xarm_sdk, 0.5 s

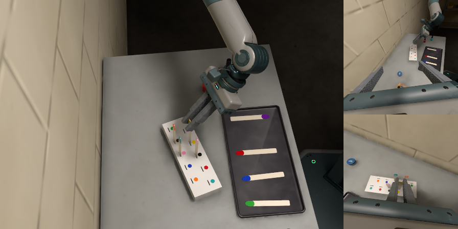R 498 -407 150, 59 -22 -78, -35 -94 0, 15. L 688 -9 375, -5 -79 -62, -99 10 -5, 128. Camera 912 35 1144, -34 -42 -84, -74 67 -4
right.set_servo_cartesian([497.9, -407.0, 150.3, 179.9, -39.1, -20.4])
right.set_gripper_position(99)
left.set_servo_cartesian([688.2, -8.9, 375.2, -175.5, -51.7, -99.3])
left.set_gripper_position(850)

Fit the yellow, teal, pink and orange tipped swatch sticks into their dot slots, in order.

right.set_servo_cartesian([497.9, -407.3, 136.7, 179.9, -39.2, -20.4])
right.set_gripper_position(0)
left.set_servo_cartesian([688.1, -8.8, 375.3, -175.4, -51.8, -99.3])
